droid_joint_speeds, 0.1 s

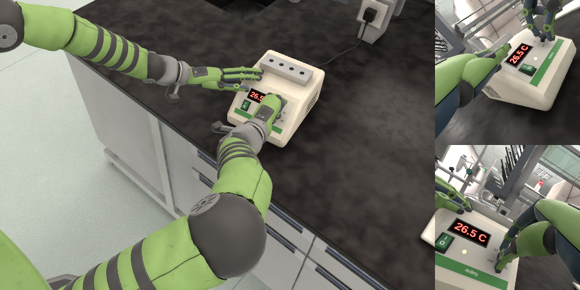R joints 20 51 27 99 0 -43 -40, 846 -178 104, 65 10 -75, 75 7 66, 8, tips 15 23 147, 19 54 144, 6 37 78. L joints -24 59 -22 84 -46 -26 28, 832 -5 55, 40 -20 -90, -72 53 -44, 30, tips 63 -122 85, 27 -162 112, 4 -173 119. Torso joints 429. Camera 214 -543 885, 45 41 -79, 67 -74 0

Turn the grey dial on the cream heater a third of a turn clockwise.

[0.00, 0.00, 0.00, 0.00, 0.00, 0.00, 0.00, 0.89, -0.010, -0.009, 0.002, 0.011, 0.010, 0.000, 0.000, 0.000, 0.000, 0.00, 0.00, 0.00, 0.00, 0.00, 0.00, 0.00, 0.87, 0.000, 0.000, 0.000, 0.000, 0.000, 0.000, 0.000, 0.000, 0.000, 0.000]
